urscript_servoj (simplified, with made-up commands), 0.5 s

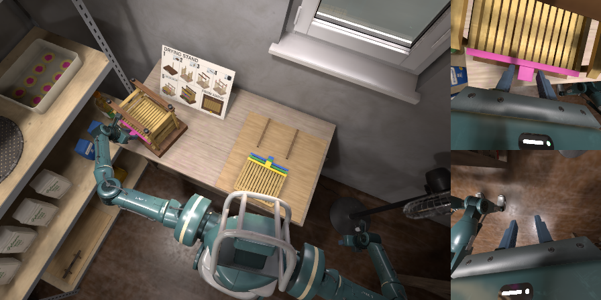R joints 74 94 -111 107 86 -58 -5, 268 -470 478, -8 8 -99, 31 -95 -10, 36. L joints 67 100 -86 59 129 -63 113, 318 724 634, 46 -12 -88, -26 -97 0, 45. Torso joints 393. Base. Camera 6 66 1850, 33 14 -93, 40 -92 0
right: servoj([1.2861, 1.6324, -1.9302, 1.8693, 1.4958, -1.0134, -0.0869])
right: rq_move(172)
left: servoj([1.1742, 1.7485, -1.4959, 1.0353, 2.2582, -1.0965, 1.9793])
left: rq_move(150)
set_torso([0.393])
set_base([0.000, 0.000, 0.0000])

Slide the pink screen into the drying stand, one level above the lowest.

left: servoj([1.3097, 1.7965, -1.7744, 1.0039, 2.7475, -1.0087, 1.6254])
set_base([0.000, 0.000, 0.0001])
